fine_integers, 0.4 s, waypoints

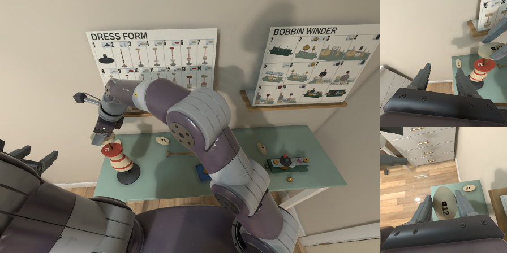R 373 304 339, -3 59 -81, 100 5 0, 56. L 284 440 370, 83 14 -54, -8 -93 -37, 61. Base. Camera 17 -1 804, 63 -3 -77, -4 -100 0
37290,30375,33883,-18036,-19004,-5892,5624,28426,44024,36978,-24985,3508,-13203,6111,0,0,0

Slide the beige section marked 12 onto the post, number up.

37226,30320,31655,-18038,-18998,-5900,5260,28429,44027,36975,-24976,3513,-13199,6111,0,1,0
